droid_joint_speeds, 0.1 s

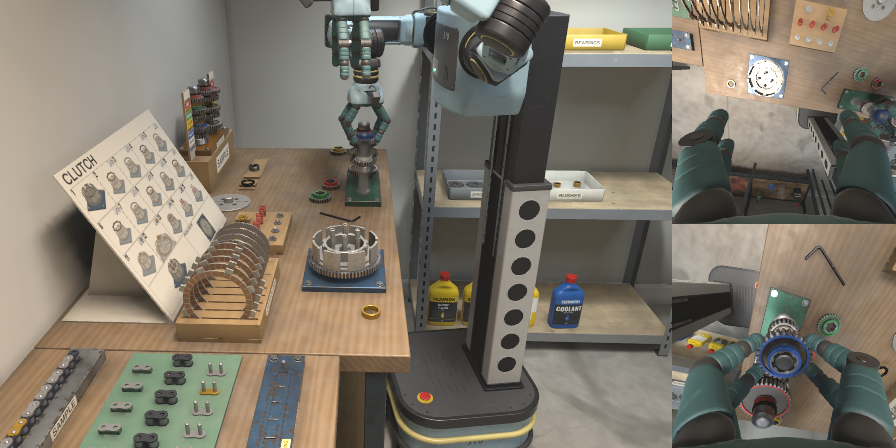R joints 91 5 -89 105 90 -92 92, 327 71 163, 1 -1 -100, 99 14 1, 41, tips 20 -28 129, 19 29 131, -19 30 131, -19 -30 130. L joints 145 69 -114 96 -68 116 -62, 404 381 386, 0 0 -100, 0 -100 0, 112, tips 19 66 131, 19 -66 131, -19 -66 131, -19 66 131. Torso joints 766. Base. Camera 545 1430 561, -10 -90 -42, -99 11 0

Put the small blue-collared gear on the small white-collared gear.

[-0.10, 0.00, -0.13, 0.00, -0.14, 0.11, 0.00, 0.76, 0.000, 0.000, 0.000, 0.000, 0.000, 0.000, 0.000, 0.000, 0.000, 0.000, 0.000, 0.000, 0.00, 0.00, 0.00, 0.00, 0.00, 0.00, 0.00, 0.00, 0.000, 0.000, 0.000, 0.000, 0.000, 0.000, 0.000, 0.000, 0.000, 0.000, 0.000, 0.000, 0.000, 0.000, 0.000, 0.00]
